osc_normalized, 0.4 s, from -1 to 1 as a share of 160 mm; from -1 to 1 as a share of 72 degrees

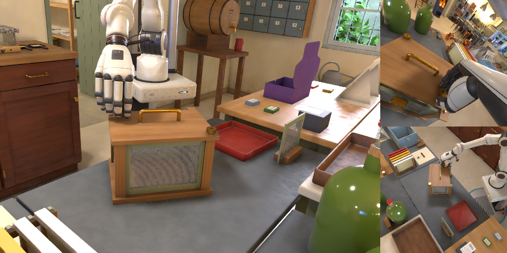R 544 -303 944, 0 1 -100, 94 -34 -1, 27, tips 21 41 177, 30 89 178, 5 89 177, -18 85 173, -39 88 155. Base. Camera 1435 -606 1282, -79 48 -38, 49 87 8

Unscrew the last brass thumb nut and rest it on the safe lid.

[-0.001, 0.000, 0.035, 0.000, 0.000, 0.000, 0.46, 0.005, -0.026, 0.000, 0.000, 0.037, 0.000, 0.000, 0.042, 0.007, 0.000, 0.060, 0.000, 0.000, 0.060, 0.000, 0.000, 0.000, 0.000]
